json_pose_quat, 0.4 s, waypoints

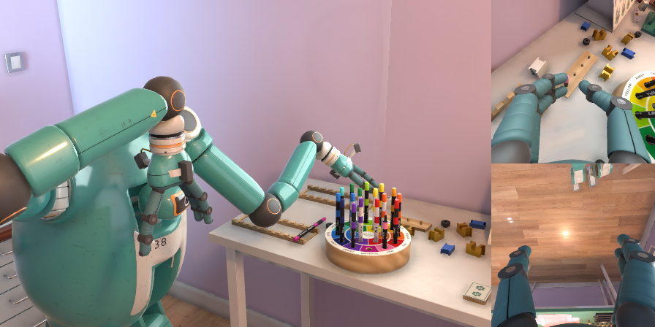R 302 -189 334, 0 0 -100, 18 98 0, 126, tips 0 -75 146, 12 74 147, -12 74 147. L 432 667 104, 74 23 -63, 36 -93 7, 16, tips 0 17 145, 12 -16 147, -12 -16 146. Base. Camera 829 -924 764, -44 84 -33, 89 45 -5
{"right": {"position": [0.302, -0.189, 0.334], "rotation": [0.001, -0.089, -0.996, 0.002], "gripper": 0.126, "thumb": [0.000, -0.075, 0.146], "index": [0.012, 0.074, 0.147], "middle": [-0.012, 0.074, 0.147]}, "left": {"position": [0.432, 0.667, 0.104], "rotation": [0.045, -0.885, -0.179, -0.427], "gripper": 0.016, "thumb": [0.000, 0.017, 0.145], "index": [0.012, -0.016, 0.147], "middle": [-0.012, -0.016, 0.146]}, "base": [0.000, 0.000, 0.000]}

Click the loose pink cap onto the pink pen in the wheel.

{"right": {"rotation": [0.002, -0.088, -0.996, 0.003]}, "left": {"position": [0.429, 0.675, 0.076], "rotation": [0.081, -0.833, -0.132, -0.532], "middle": [-0.012, -0.015, 0.147]}}
